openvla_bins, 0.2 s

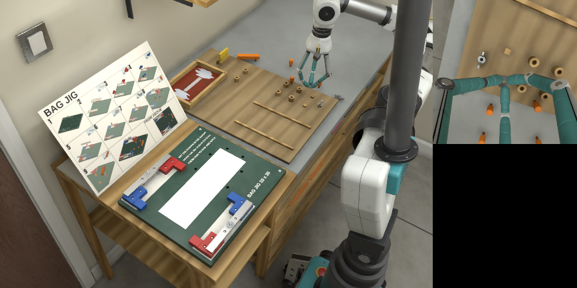R 332 -212 1444, 0 68 73, -71 -52 48, 9, tips 0 -11 198, 9 5 199, -10 6 199. Base. Camera 1004, -1 -68 -73

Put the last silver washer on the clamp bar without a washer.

93 145 112 128 130 129 0 128 128 128 128 128 128 128 128 128 128 128 128
